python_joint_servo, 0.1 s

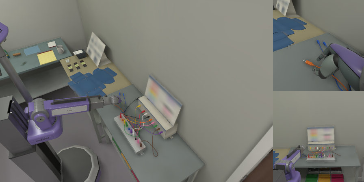R joints -6 75 87 42 -62 -42, 611 192 43, -30 28 -91, 77 64 -5, 8, tips 15 28 122, 15 67 123, 7 37 87, -8 31 78, -18 32 70. Torso joints 697. Base. Camera 467 -1046 1392, 21 68 -70, 95 -32 -3
arm.servo_j([-0.096, 1.302, 0.087, 0.729, -1.082, -0.729])
arm.gripper.move(0.008)
arm.move_thumb(0.015, 0.028, 0.122)
arm.move_index(0.015, 0.067, 0.123)
arm.move_middle(0.007, 0.037, 0.087)
arm.move_ring(-0.008, 0.031, 0.078)
arm.move_little(-0.018, 0.032, 0.070)
torso.move(0.697)
base.move(0.000, 0.000, 0.000)

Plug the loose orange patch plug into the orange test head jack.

arm.servo_j([-0.109, 1.294, 0.085, 0.730, -1.067, -0.725])
arm.move_middle(0.007, 0.036, 0.086)
arm.move_ring(-0.008, 0.031, 0.077)
base.move(0.000, 0.000, 0.001)
